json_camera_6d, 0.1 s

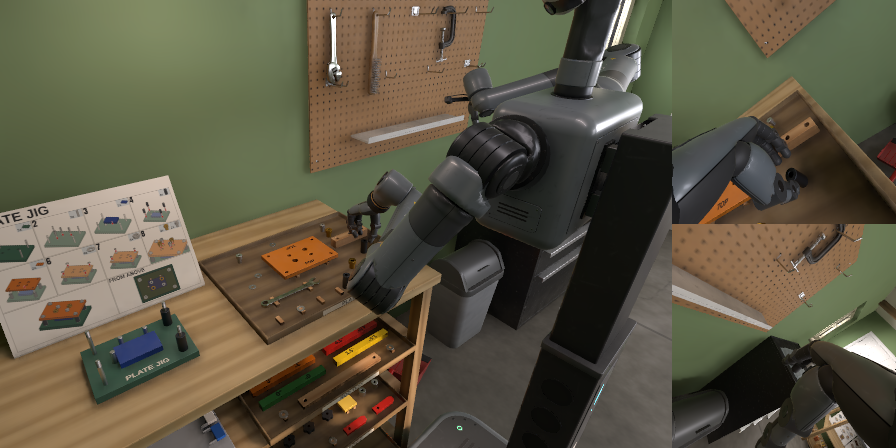R 480 -341 1405, 29 72 64, 28 -70 66, 96, tips 17 -13 122, 29 106 123, 6 107 125, -18 107 121. L 83 32 1221, -1 88 48, 68 36 -64, 33, tips 17 -22 123, 26 -71 125, 6 -71 125, -13 -40 67. Base. Camera 687, 1 -87 -49
{"right": {"position": [0.480, -0.341, 1.405], "rotation": [-0.917, 0.014, 0.400, 0.277, -0.698, 0.660], "gripper": 0.096, "thumb": [0.017, -0.013, 0.122], "index": [0.029, 0.106, 0.123], "middle": [0.006, 0.107, 0.125], "ring": [-0.018, 0.107, 0.121]}, "left": {"position": [0.083, 0.032, 1.221], "rotation": [0.729, -0.325, 0.602, 0.684, 0.357, -0.635], "gripper": 0.033, "thumb": [0.017, -0.022, 0.123], "index": [0.026, -0.071, 0.125], "middle": [0.006, -0.071, 0.125], "ring": [-0.013, -0.040, 0.067]}, "base": [0.000, 0.000, 0.000]}

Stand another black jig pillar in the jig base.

{"right": {"position": [0.480, -0.341, 1.405], "rotation": [-0.917, 0.014, 0.399, 0.277, -0.698, 0.660], "gripper": 0.096, "thumb": [0.017, -0.013, 0.122], "index": [0.029, 0.106, 0.124], "middle": [0.006, 0.107, 0.125], "ring": [-0.018, 0.107, 0.121]}, "left": {"position": [0.083, 0.042, 1.226], "rotation": [0.729, -0.326, 0.602, 0.684, 0.358, -0.635], "gripper": 0.033, "thumb": [0.017, -0.022, 0.124], "index": [0.026, -0.071, 0.125], "middle": [0.006, -0.071, 0.125], "ring": [-0.013, -0.040, 0.066]}, "base": [0.000, 0.000, 0.000]}
